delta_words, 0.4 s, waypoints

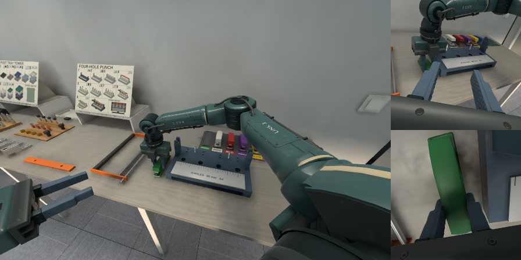R -158 446 395, 0 100 -1, 98 0 -20, 30. L -257 271 180, 70 18 69, 70 0 -71, 48. Base. Camera 1343, 0 55 83, 100 0 0

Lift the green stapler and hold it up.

R up 80 tipaway 0 close 12 L right 6 away 4 B500500500
